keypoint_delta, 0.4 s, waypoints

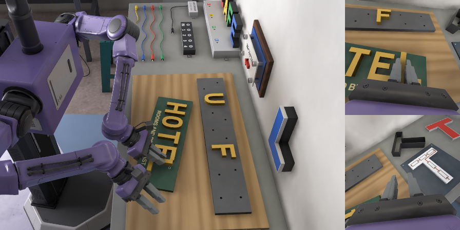R -38 909 488, 67 66 -33, -45 0 -90, 29. L -33 995 709, 72 68 -14, -19 0 -98, 13. Camera 1063, 1 73 68, 100 -1 0

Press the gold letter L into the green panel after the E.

R500500500502500504498500496 L499516500503500513498500487
